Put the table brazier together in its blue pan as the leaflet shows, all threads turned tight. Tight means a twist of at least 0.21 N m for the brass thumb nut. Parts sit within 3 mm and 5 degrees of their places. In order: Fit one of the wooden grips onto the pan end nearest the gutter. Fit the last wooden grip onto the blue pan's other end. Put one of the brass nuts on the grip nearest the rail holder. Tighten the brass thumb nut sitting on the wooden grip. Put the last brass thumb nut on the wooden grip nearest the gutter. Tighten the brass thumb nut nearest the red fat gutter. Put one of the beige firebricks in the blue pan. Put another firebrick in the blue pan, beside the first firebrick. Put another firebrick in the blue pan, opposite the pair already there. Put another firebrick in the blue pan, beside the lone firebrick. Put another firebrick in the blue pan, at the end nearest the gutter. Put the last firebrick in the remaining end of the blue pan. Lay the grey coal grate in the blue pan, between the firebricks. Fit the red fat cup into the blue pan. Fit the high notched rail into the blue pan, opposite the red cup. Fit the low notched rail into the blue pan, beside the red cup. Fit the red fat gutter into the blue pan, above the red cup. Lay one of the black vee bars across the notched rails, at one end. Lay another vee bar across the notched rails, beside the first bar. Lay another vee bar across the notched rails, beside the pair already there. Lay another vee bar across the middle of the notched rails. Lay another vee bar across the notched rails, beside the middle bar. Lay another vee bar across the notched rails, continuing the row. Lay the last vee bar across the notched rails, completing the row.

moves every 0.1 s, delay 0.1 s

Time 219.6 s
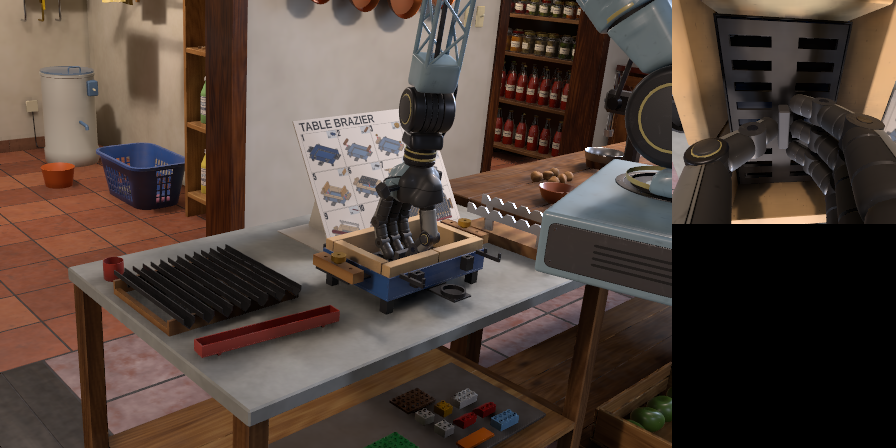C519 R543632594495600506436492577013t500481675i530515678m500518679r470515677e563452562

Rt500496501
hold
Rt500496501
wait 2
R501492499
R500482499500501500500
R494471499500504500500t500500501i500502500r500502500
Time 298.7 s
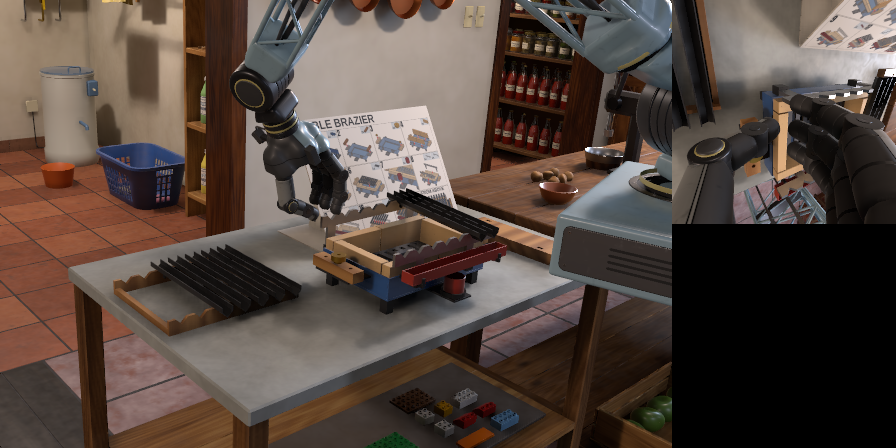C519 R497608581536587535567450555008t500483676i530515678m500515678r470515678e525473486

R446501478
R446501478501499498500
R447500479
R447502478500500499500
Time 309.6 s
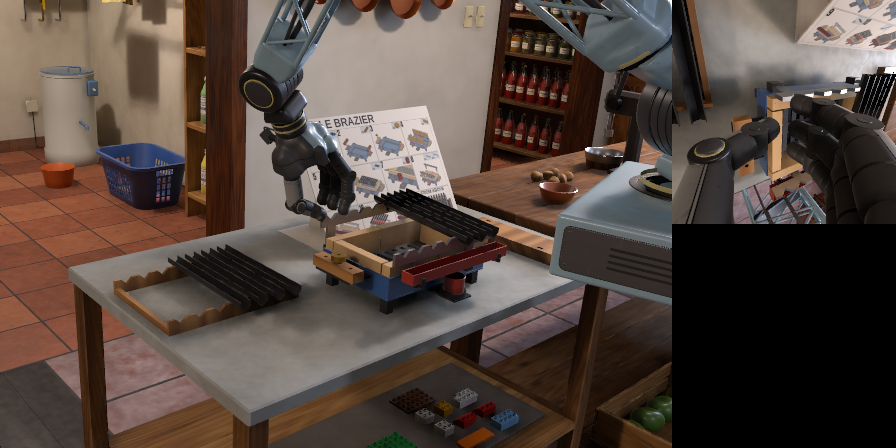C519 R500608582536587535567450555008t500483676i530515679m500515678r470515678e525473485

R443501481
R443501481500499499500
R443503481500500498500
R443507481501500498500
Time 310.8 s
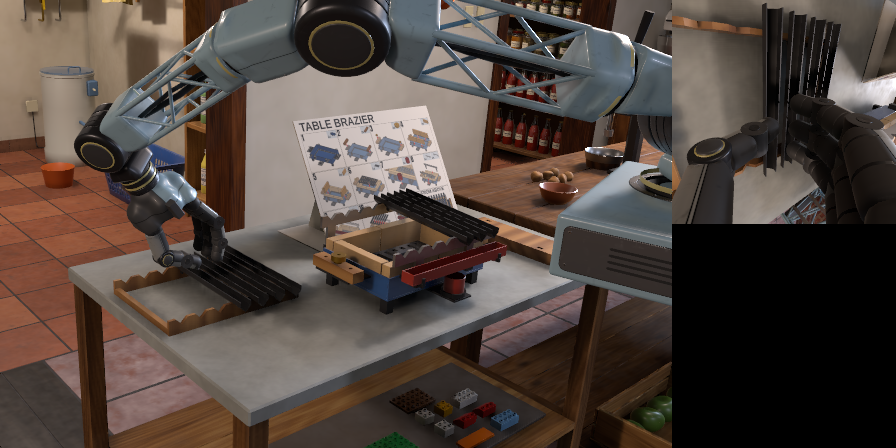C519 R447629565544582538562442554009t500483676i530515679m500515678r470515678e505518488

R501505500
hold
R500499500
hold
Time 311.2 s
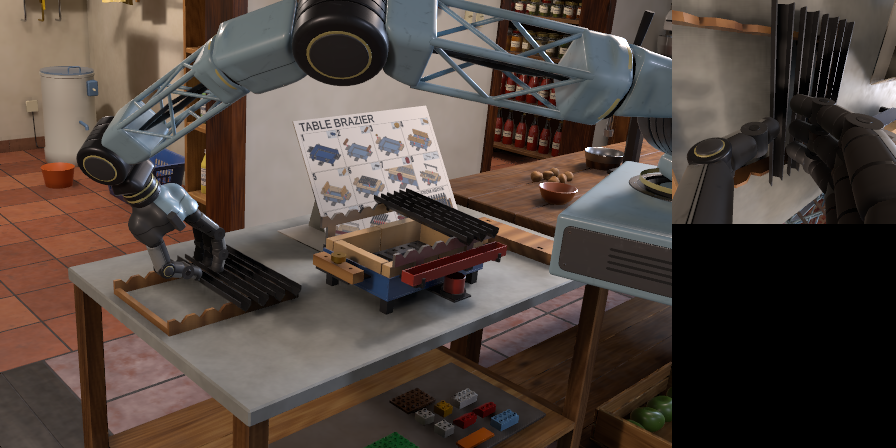C519 R448633565543582538562443554009t500483676i530515679m500515678r470515678e505520488

hold
hold
R500499501
hold
hold
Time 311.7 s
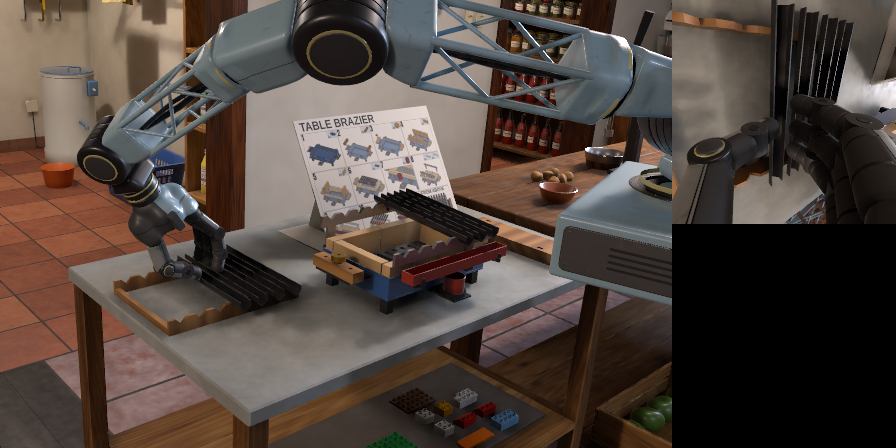C519 R447633566543582538562443554009t500483676i530515679m500515678r470515678e505520488

hold
R500510500
R500519500
R501521500
R500514500
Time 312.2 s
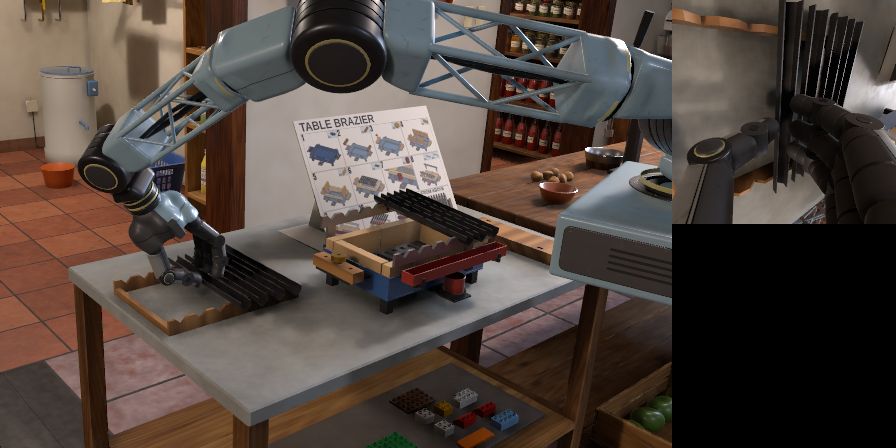C519 R447637566543582538562443554009t500483676i530515679m500515678r470515678e504522489

R501507500
hold
Ri500500499r500501500
Rt500503500i500496499m500497500r500497500
R501501501t500505500i500495500m500496500r500495500
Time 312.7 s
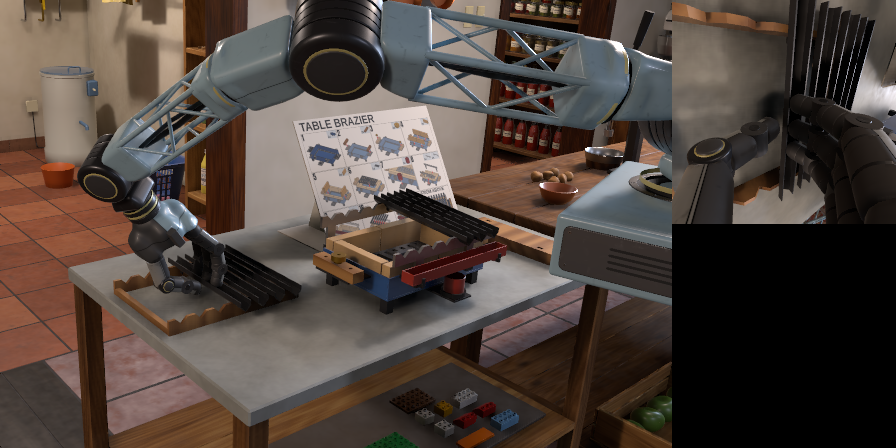C519 R447640565543582538562443554009t500483676i530515678m500515678r470514678e504525489

Rm500496500
Rt500505500i500501500m500501500r500502500
Rt500501500i500499500m500501500r500499500
Rt500508496i500495498m500496498r500495498
Rt500515492i500489496m500490497r500489496
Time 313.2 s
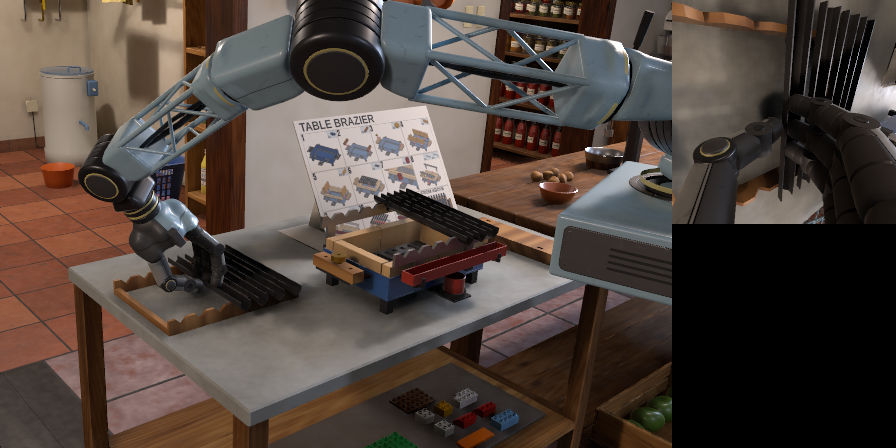C519 R447640566543582538562443554003t500487676i530513678m500513678r470512678e504525489

Rt500521489i500486494m500487495r500486494
Rt500519490
hold
hold
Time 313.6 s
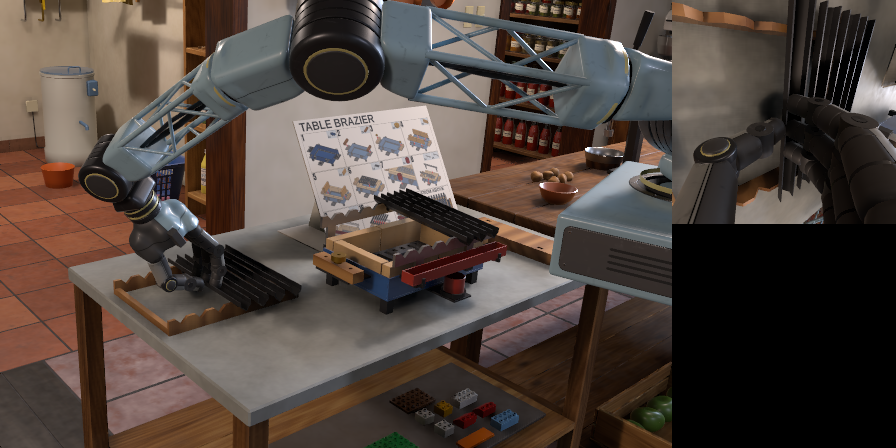C519 R448640566543582538562443554000t500490674i530510678m500510677r470510677e504525489

R500494500
R500487501
R500481501
R501477500
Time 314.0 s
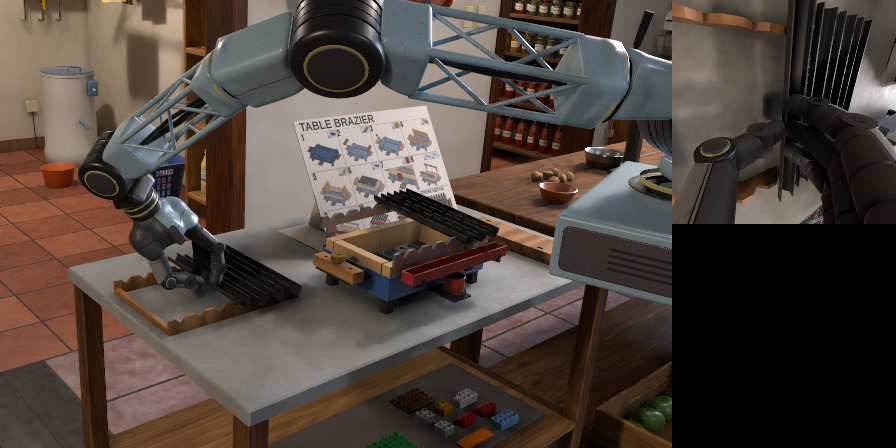C519 R447638566543582538562443554000t500490674i530510678m500510677r470510677e504523489

R504470501500500501500
R508461502
R518455505500501502500
R527454508499500502500
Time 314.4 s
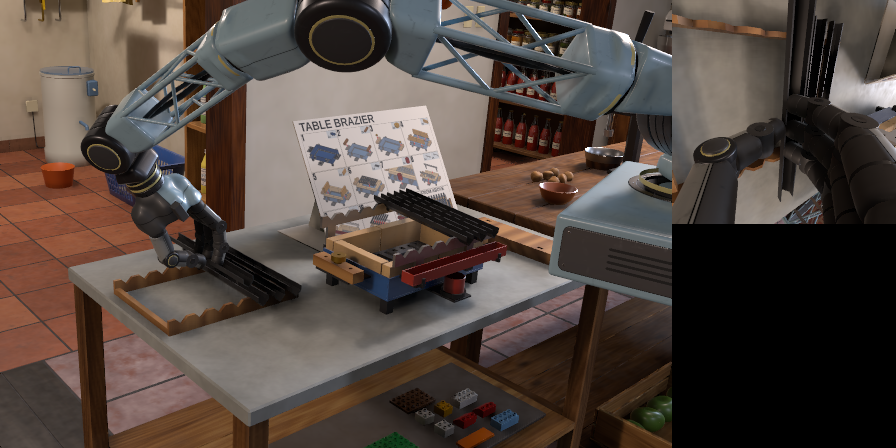C519 R449627566542583538563444554000t500490674i530510678m500510677r470510677e506513487

R537459512499500502500
R544466514499500502500
R549476515499500502500
R552483516499500502500
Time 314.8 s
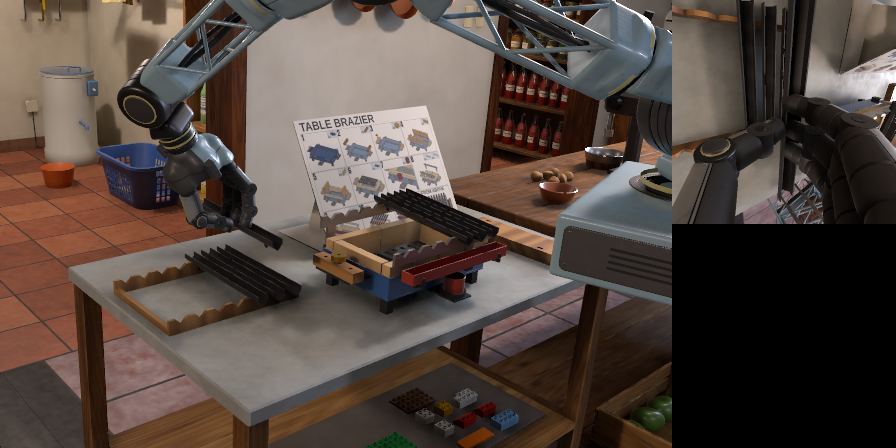C519 R463611570539585536565447555000t500490674i530510678m500510677r470510677e514493483

R555489516499500502500
R555493516
R555496517500501501500
R555498517499501502500
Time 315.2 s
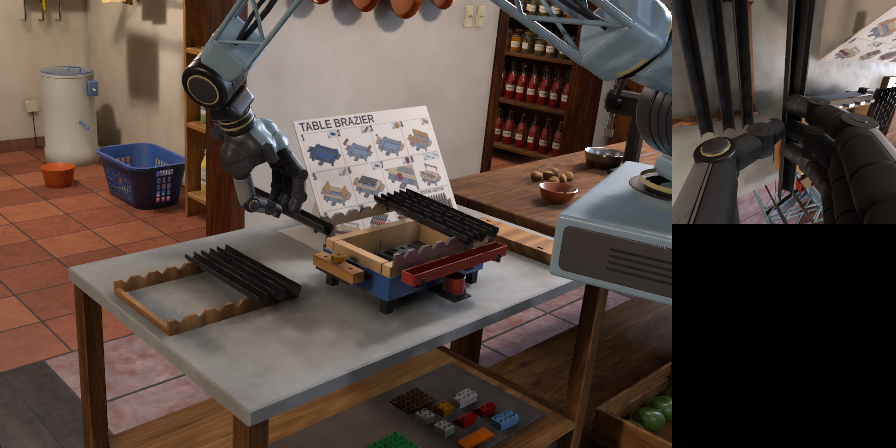C519 R485606576535587535567450555000t500490674i530510678m500510677r470510677e523477483

R555499517499500502500
R555499517499500502500
R555499516
R555499517500500501500
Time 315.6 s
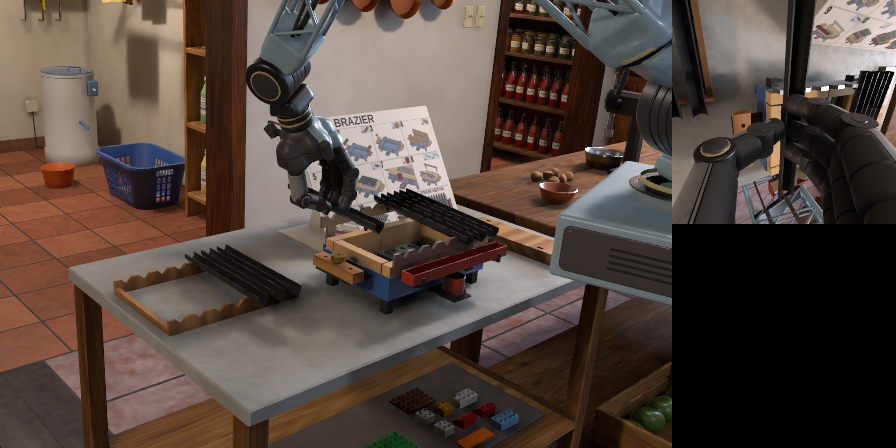C519 R507606582533588534568453556000t500490674i530510678m500510677r470510677e529467486

R555499517500500501500
R554499516499500501500
R549501514499500501500
R542503513
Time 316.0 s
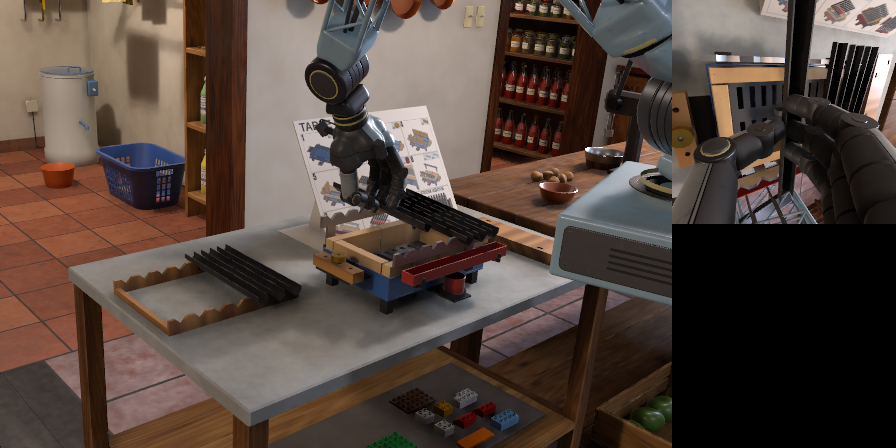C519 R529606588531589534569455556000t500490674i530510678m500510677r470510677e536459492

R527508508500501501500
R512512504
R502510500500500500500
hold
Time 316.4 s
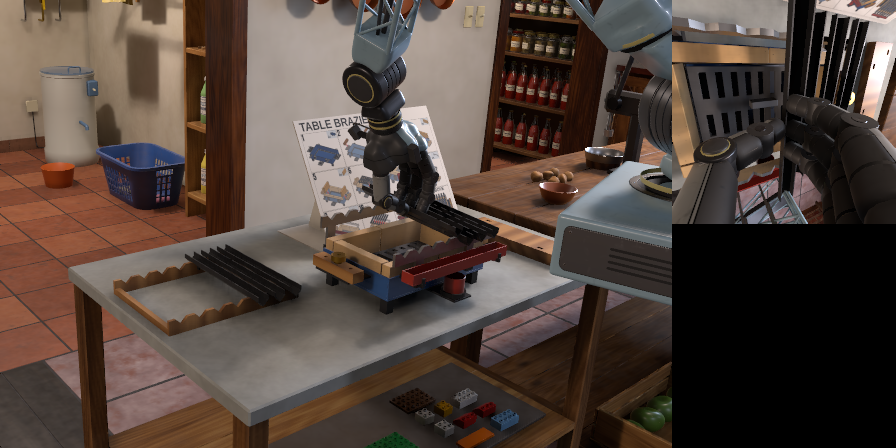C519 R541609591529590533570456556000t500490674i530510678m500510677r470510677e537457498

hold
R501499500
hold
R500503500
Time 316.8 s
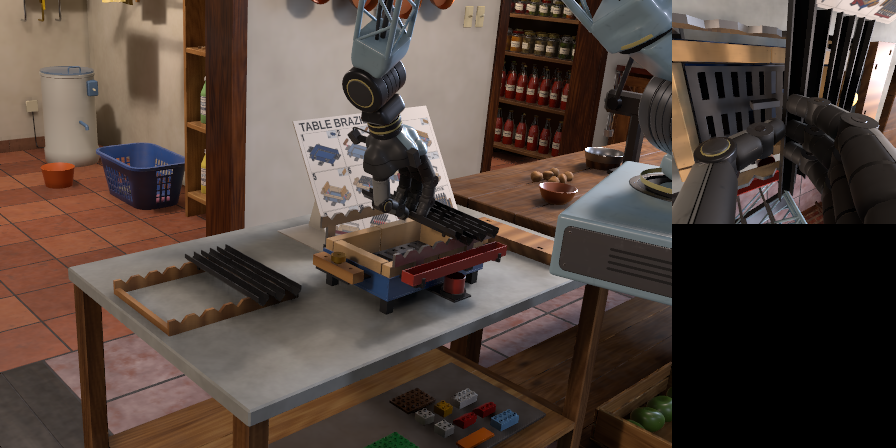C519 R541610591530590533570456556000t500490674i530510678m500510677r470510677e536458498

R499507500501500499500
R499511500501500498500
R499512499
R500509500
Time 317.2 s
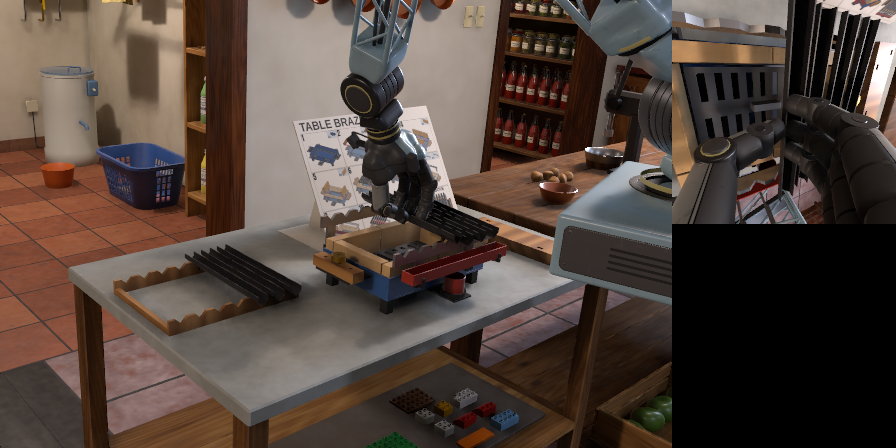C519 R541613591531589534569455556000t500490674i530510678m500510677r470510677e534460498

hold
Rt500517491
hold
hold
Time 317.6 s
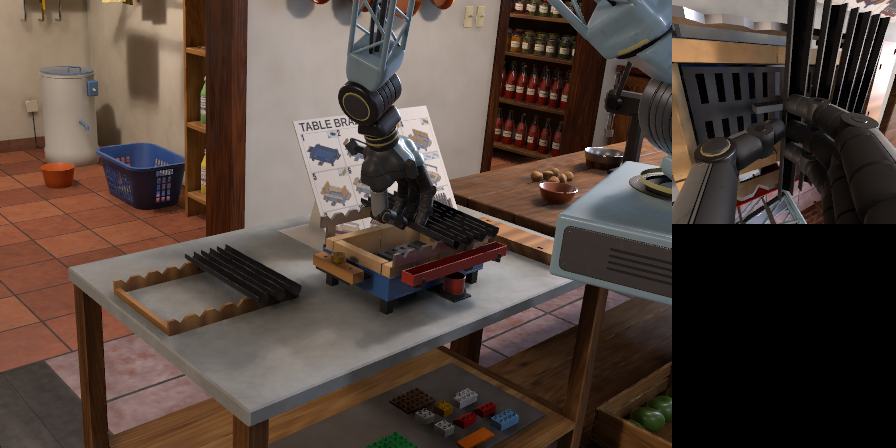C519 R541615591531589534569454556000t500490674i530510677m500510677r470510677e532462498

Rt500509496i500494498m500495498r500494498
Rt500501500i500499500m500499500r500499500
Rt500499500i500501500m500501500r500501500
hold
Rt500499500i500501500m500501500r500502500
Ri500502500m500502500r500502500
Rt500498500i500503500m500503500r500503500
Ri500503500m500503500r500503500
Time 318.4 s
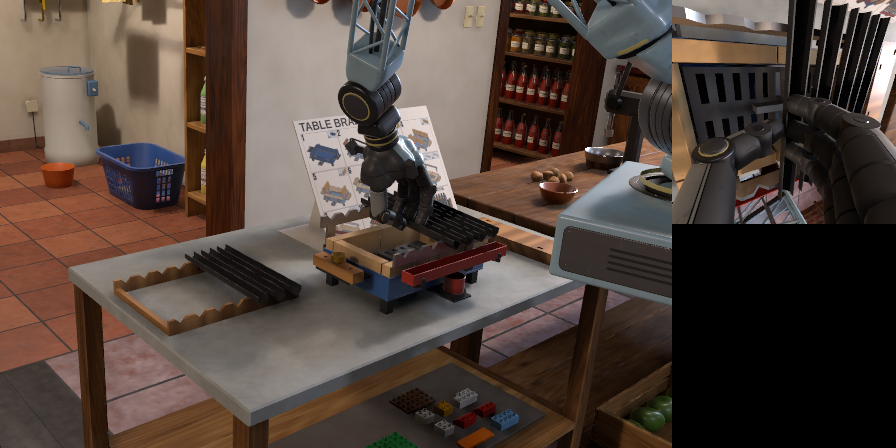C519 R541615591531589534569454556000t500488675i530511677m500511677r470511677e532462498

Rt500498499i500503500m500503500r500504500
Ri500503500m500503500
R500501500i500503501m500503501r500503501
R499501499t500501500
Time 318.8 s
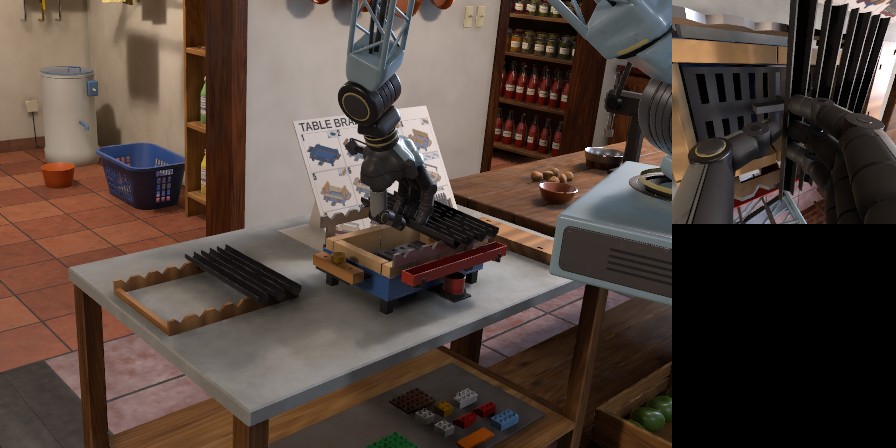C519 R541615591531589534569454556004t500486674i530513677m500513676r470513677e532462498

Rt500501500
hold
hold
R499492500
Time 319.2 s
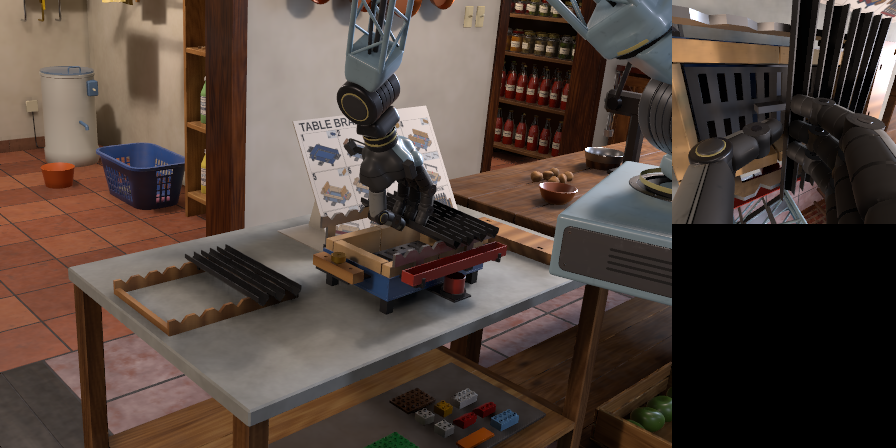C519 R540615591531589534569454556005t500487674i530514678m500515677r470514677e532462497

R495484498
R482482495501500500500t500499500m500499500
R468488492501500499500t500498501
R453495488501500498500t500497501e491511484
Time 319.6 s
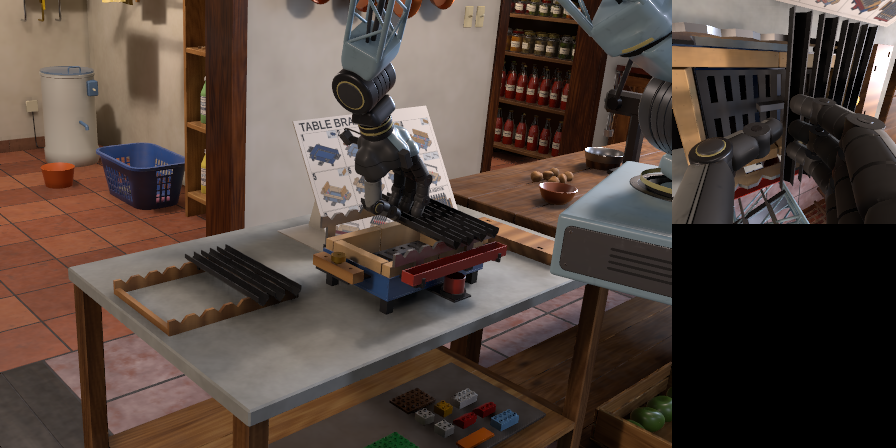C519 R536609589531589534569454556005t500486674i530515678m500515677r470515678e534460495

R446498487500500498500e488516486
R444499486500500498500t500498501m500501501e485520486
R443500486501500498500t500498501e484523486
R442501485501500498500
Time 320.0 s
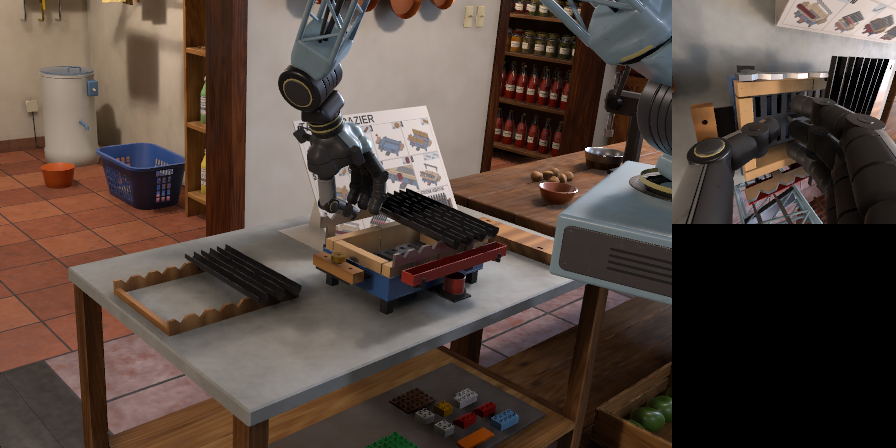C519 R514608585534587535568452555008t500484675i530515678m500515678r470515678e530466488

R443501486501500498500
R443501486501500498500
R443501486501500498500
R443502486500500498500
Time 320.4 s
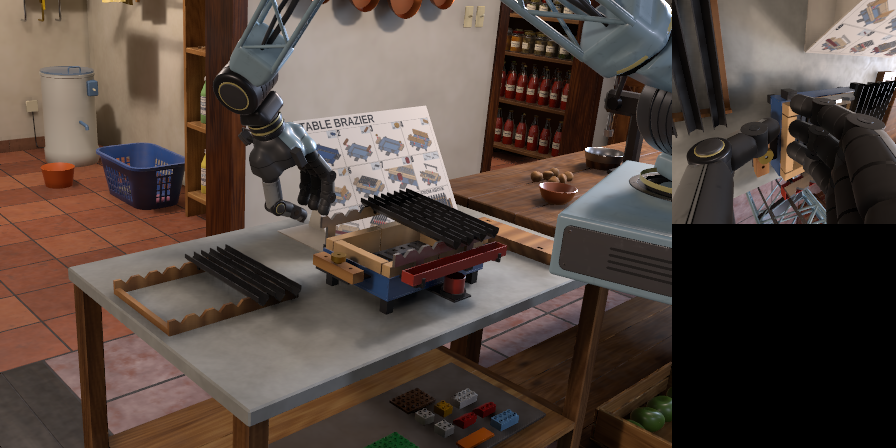C519 R491608580537586536566448554009t500483676i530515678m500515678r470515678e523476484

R443504487500500498500
R444508487
R445513487501500499500
R452523489501500498500
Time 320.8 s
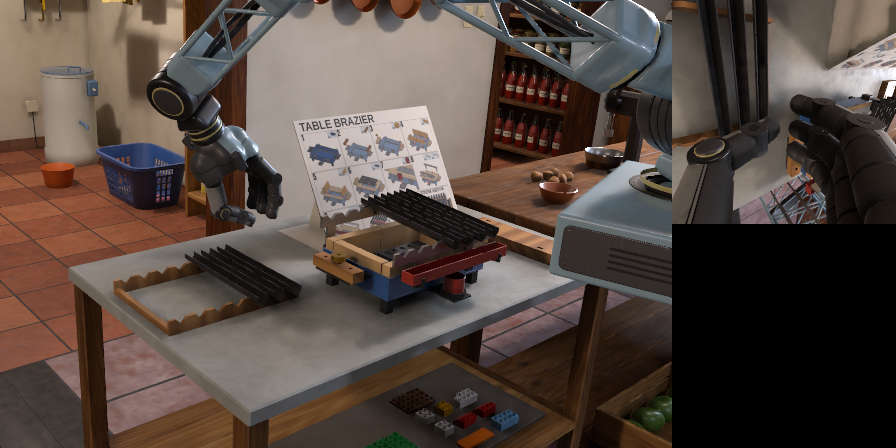C519 R468610574540584536565446554009t500483676i530515678m500515678r470515678e515489484

R462535491501500497500
R478543495
R492544499500499499500
R501535501
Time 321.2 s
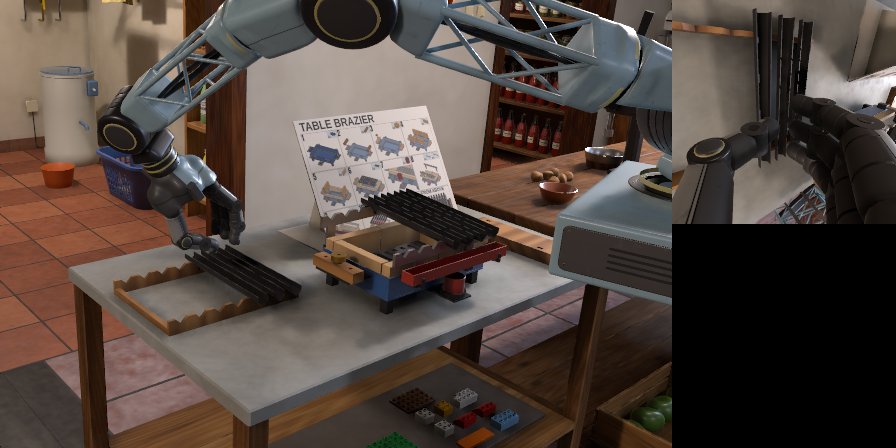C519 R454622571543582537563443553009t500483676i530515678m500515678r470515678e508508488

R502525501
R500512500
R501505500
hold
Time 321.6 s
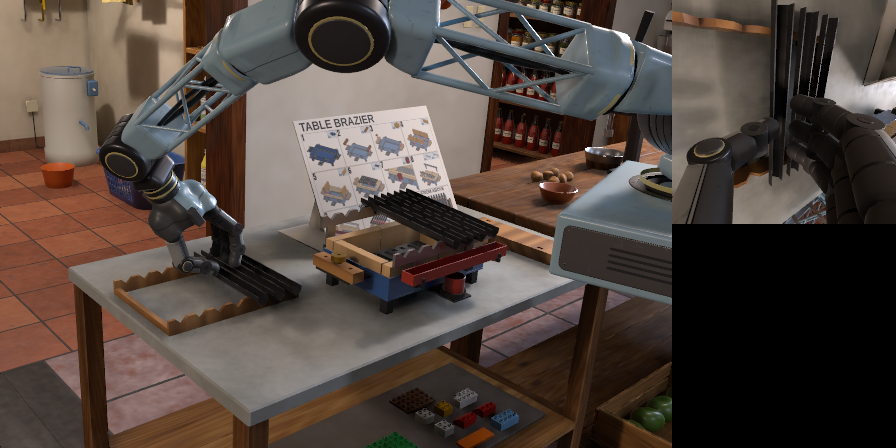C519 R454633572543582537562443554009t500483676i530515678m500515678r470515678e506516489

hold
hold
R500509501501500500500
R500518501
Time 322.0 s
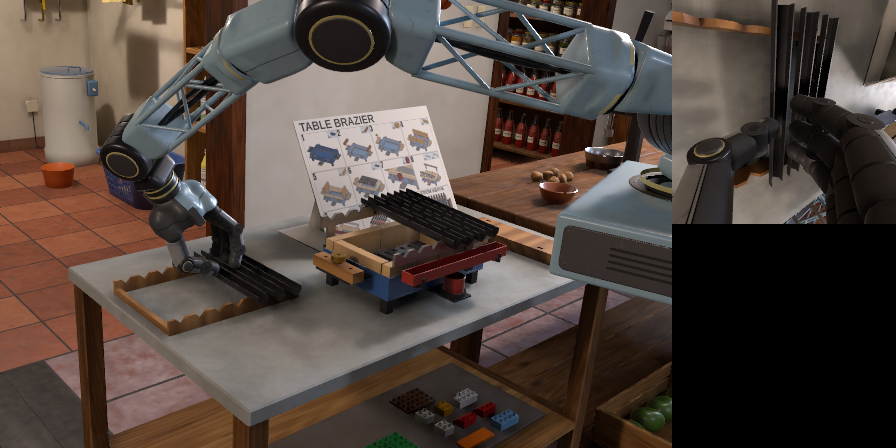C519 R455633572543582537562443554009t500483676i530515678m500515678r470515678e506516489

R500520501
R500514501
hold
R500502500
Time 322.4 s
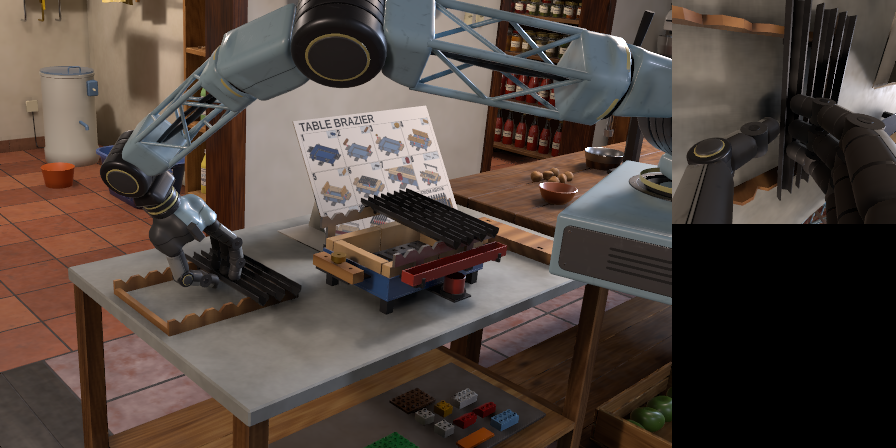C519 R454640572543582538562442553009t500483676i530515678m500515678r470515678e505521490

hold
Rt500503500i500497500m500497500r500498500
Rt500504500i500496500m500496500r500496500
Rt500504500i500495500m500496500
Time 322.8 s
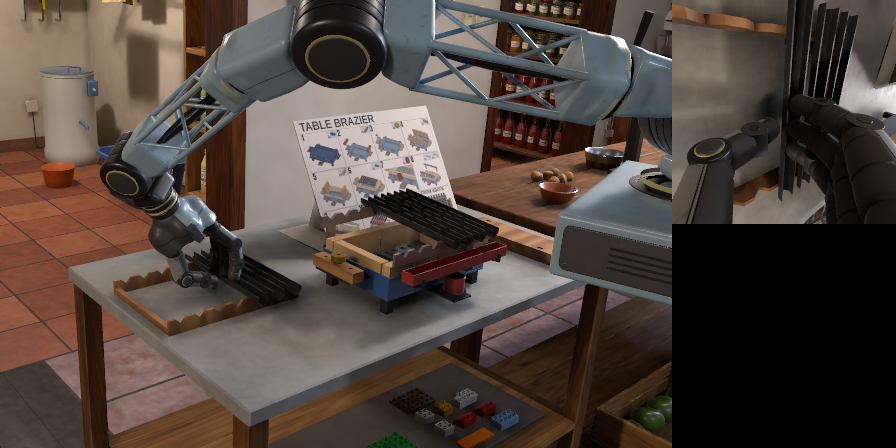C519 R454640572543582538562442553006t500484676i530514678m500513678r470514677e505521490

Rt500504500i500495500m500499500r500496500
Rt500502500i500501500m500501500r500502500
R500501500t500507497i500496498m500496498r500497499
Rt500515493i500492496m500491497r500493497
Rt500521489i500487494m500487495r500488495
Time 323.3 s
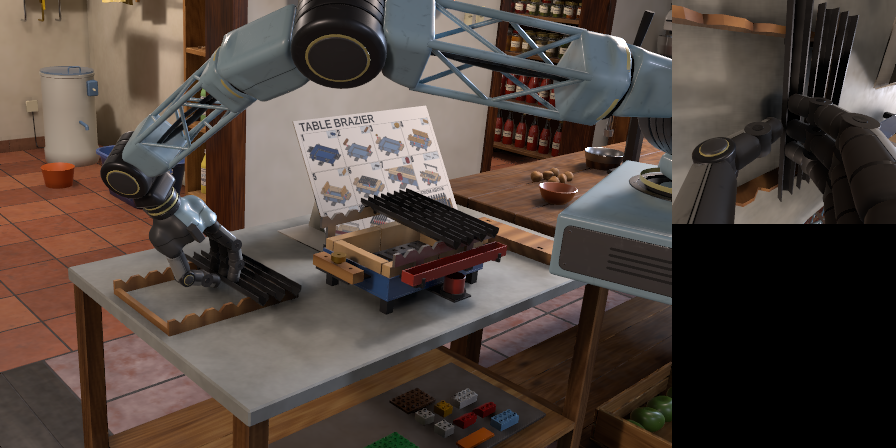C519 R454640572543582538562443553002t500487676i530512678m500512678r470512678e505521490

Rt500519490i500488495
Rr500489496
hold
hold
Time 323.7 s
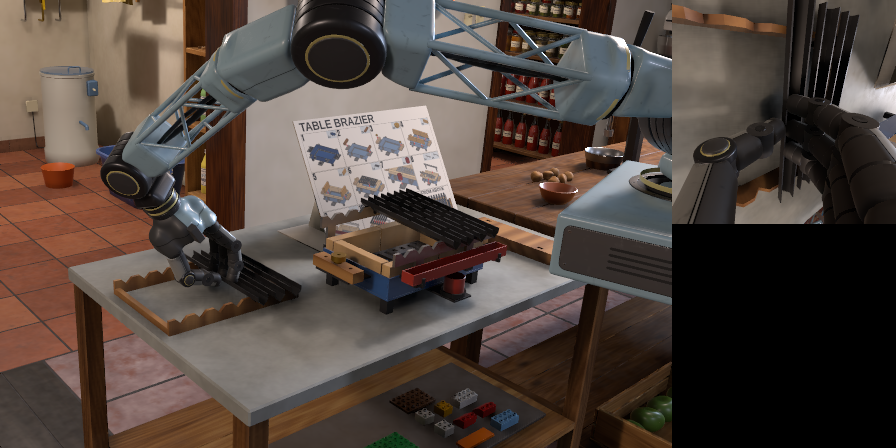C519 R454640572543582538562443553000t500490674i530510677m500510677r470510677e505521490

R500493500
R500486500
R500479500
R502475500
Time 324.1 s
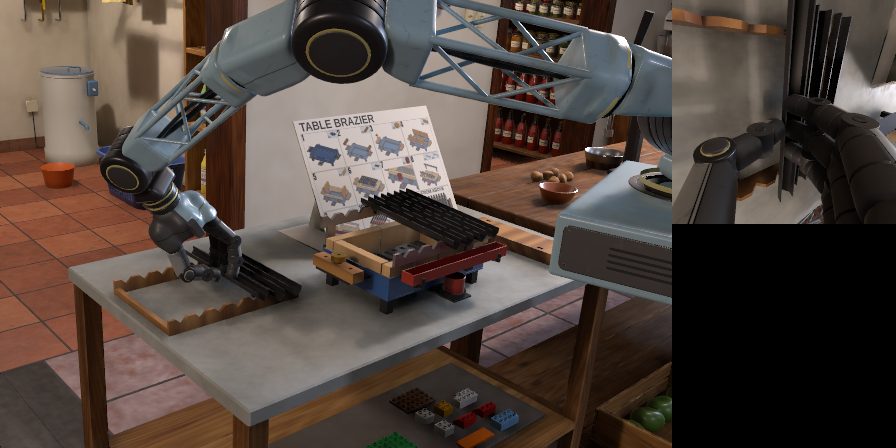C519 R454637572543582538562443553000t500490674i530510677m500510677r470510677e505519490

R505466501500500501500
R511457502499500502500
R521452504499500503500
R533454507499501503500
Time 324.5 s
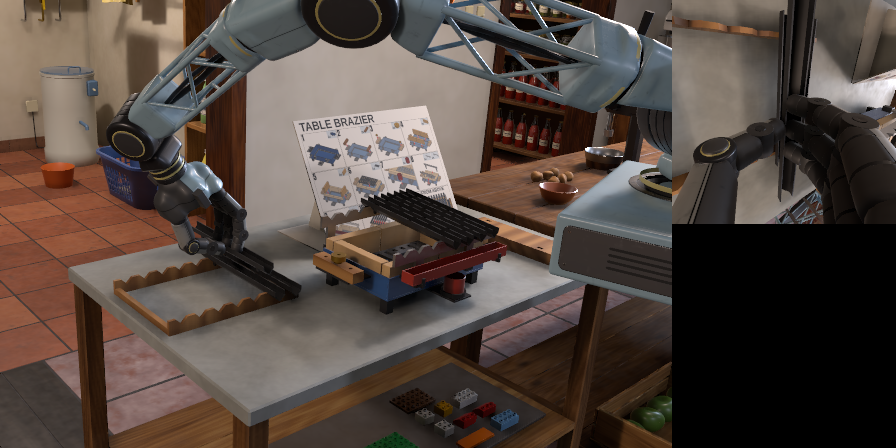C519 R456625572541583538563444554000t500490674i530510677m500510677r470510677e508508487

R543461509499501502500
R551469510498500502500
R556479511498500502500
R558486512499500502500
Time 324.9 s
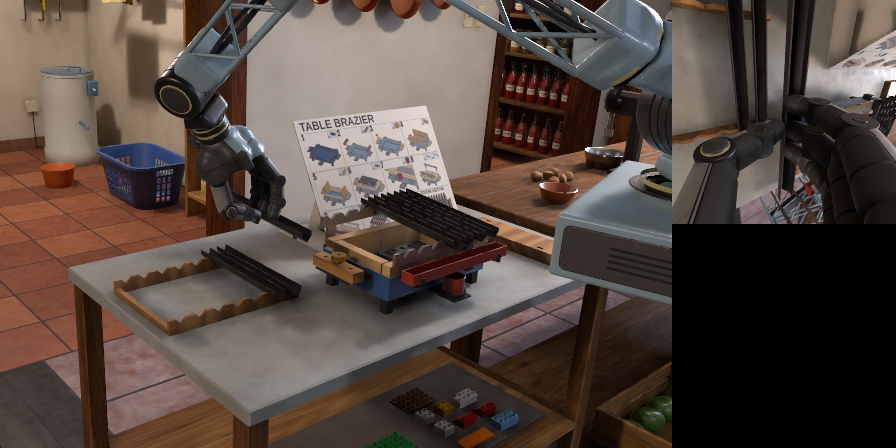C519 R472609575538585536566448555000t500490674i530510677m500510677r470510677e517487484

R559492512499500502500
R559496511499500502500
R560498511499501502500
R560498512500500502500
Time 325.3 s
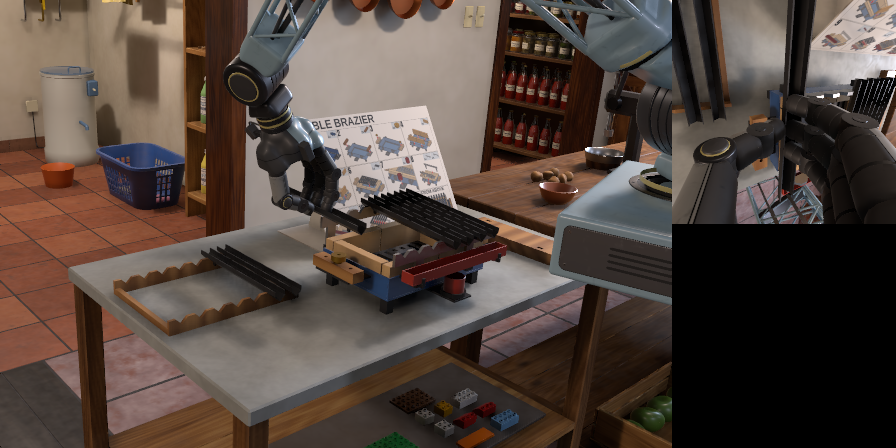C519 R499606579534588534568452556000t500490674i530510677m500510677r470510677e526471484

R559498512500500502500
R559499512499500501500
R554501511499500501500
R547503509
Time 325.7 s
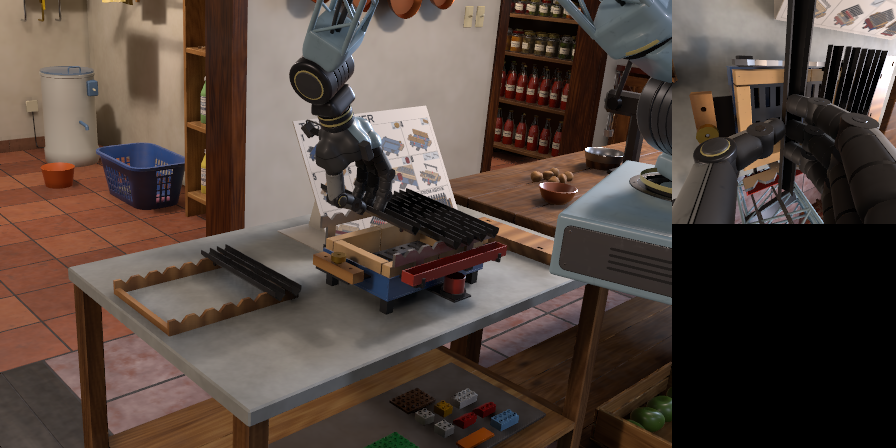C519 R523606584531589534569455556000t500490674i530510677m500510677r470510677e534461487

R530508505
R514513503500501500500
R503511501
hold
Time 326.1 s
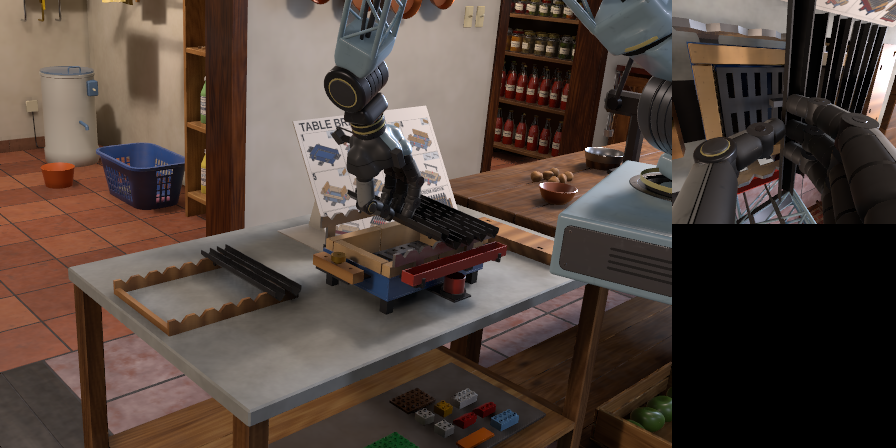C519 R534610585530589533570456556000t500490674i530510677m500510677r470510677e536459491

hold
hold
hold
hold
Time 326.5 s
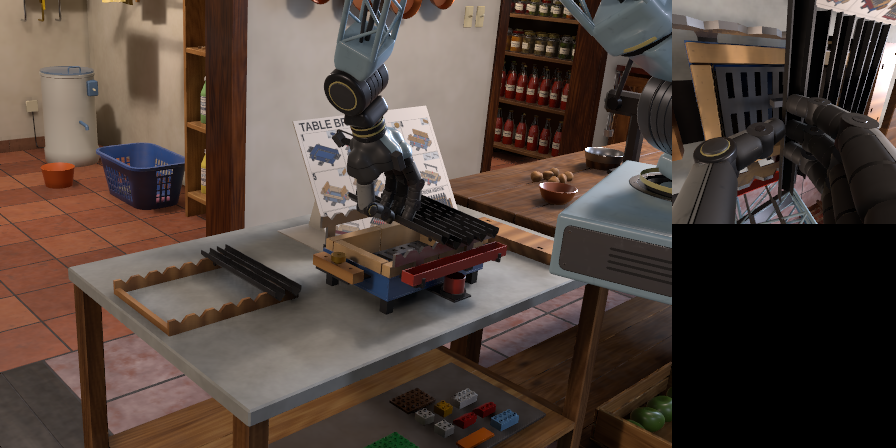C519 R534610585530589533570455556000t500490674i530510677m500510677r470510677e535459492

R500504500499500501500
R499509500t500517492r500489495
R499511501
R499510500
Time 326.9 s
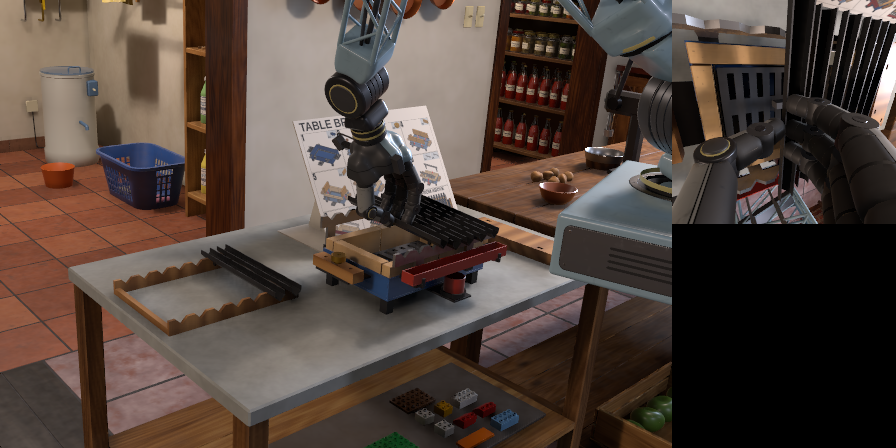C519 R534613585530590533570456556000t500490674i530510677m500510677r470510677e534460493

R500506499
hold
hold
Rt500509496i500495498m500494498r500494498
Rt500499500i500499500m500499500r500499500
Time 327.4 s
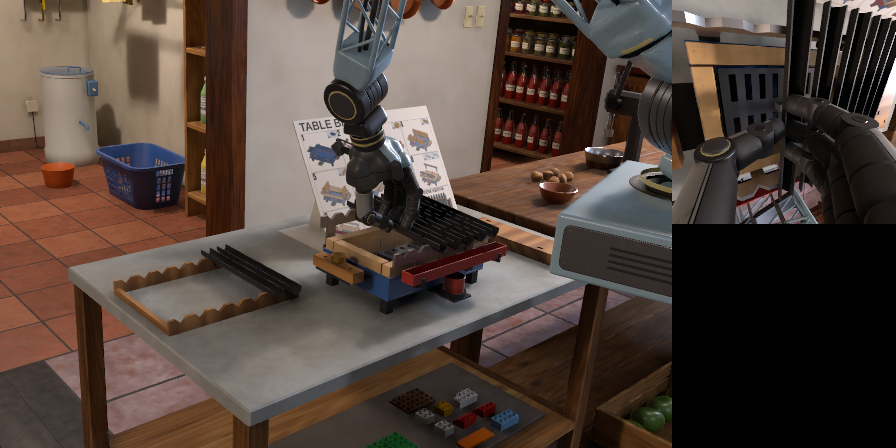C519 R534614585530590533570456556000t500490675i530510677m500510677r470510677e533462494

Ri500501500m500501500r500501500
Rt500499500
Ri500501500m500501500r500501500
Rt500499500i500502500m500502500r500502500
Rt500498500i500503500m500503500r500503500
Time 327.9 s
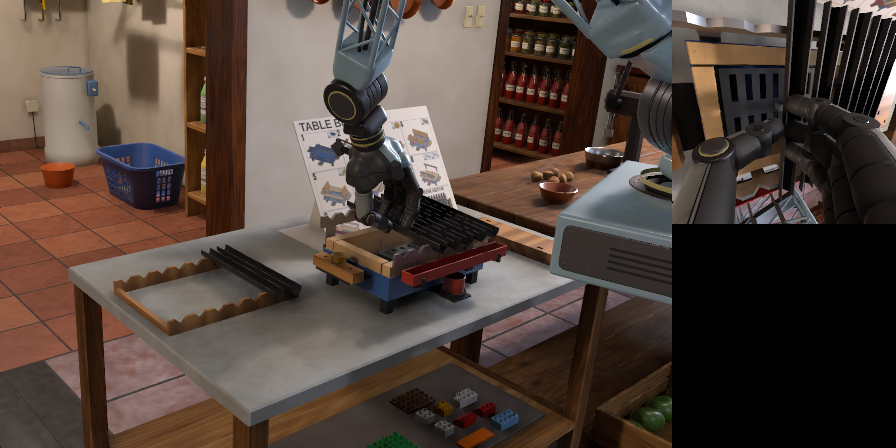C519 R533614585530590533570456556000t500488675i530511677m500511677r470511677e533462494

Rt500497500
Rt500498500i500503500m500503500r500503500
Rt500499500i500503500m500503500r500503500
hold
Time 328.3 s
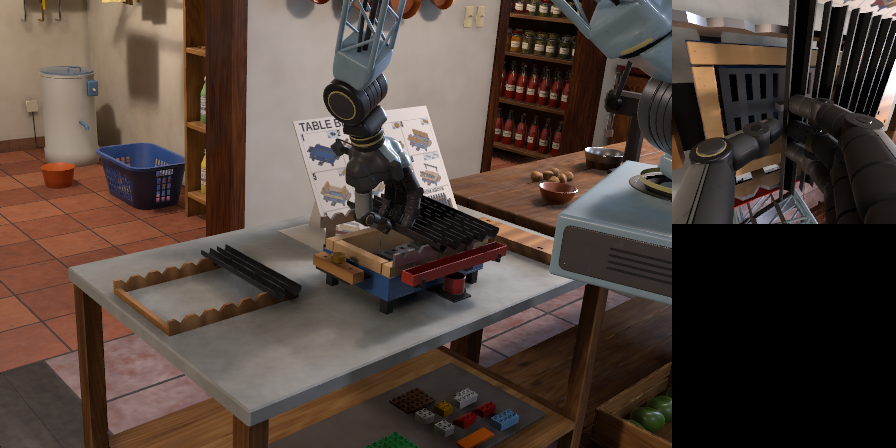C519 R533614585530590533570456556004t500486675i530513677m500513677r470513677e533462494

R499501499
Ri500502501m500502501r500502501
hold
R500500500
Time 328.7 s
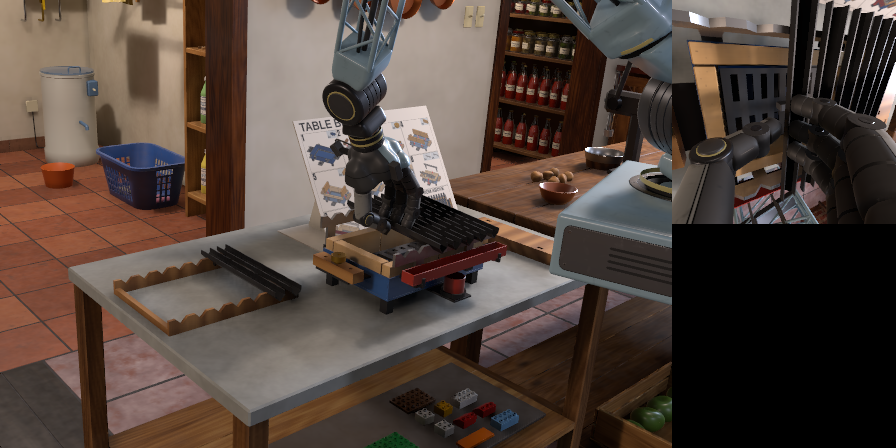C519 R533615585530590533570456556006t500486675i530515677m500515677r470515677e533462494

Rm500500501
Ri500500501r500500501
R500499500
R499492500i500499500m500499500r500499500
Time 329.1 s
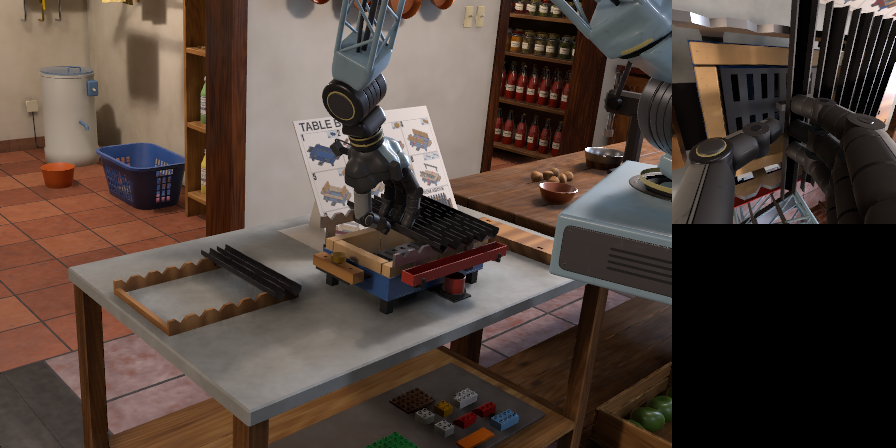C519 R533614585530590533570456556006t500486675i530515678m500515678r470515678e533462493

R496485499r500499500
R483483497500500499500
R469488496501500498500t500499500
R455494495501500497500t500498501m500501500r500501500
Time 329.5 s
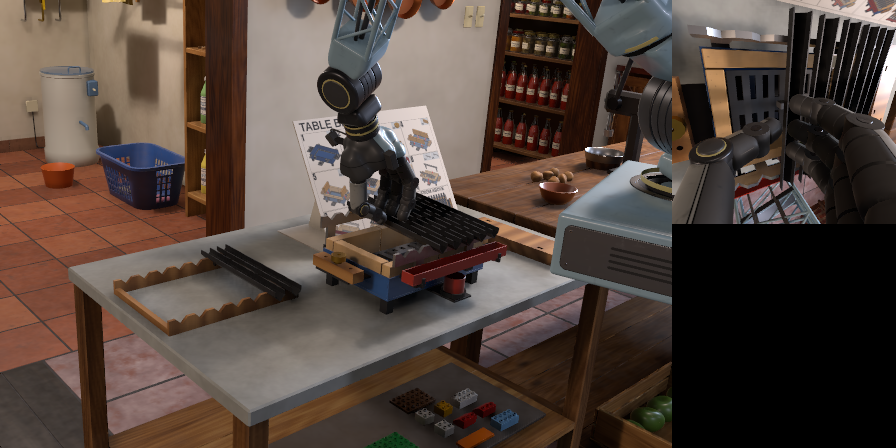C519 R529609584530590533570456556005t500486675i530514678m500514678r470514678e535459491

R447498494i500501500e486519491
R444499493501500498500t500498501e484522493
R443500494501500498500
R443501493501500497500
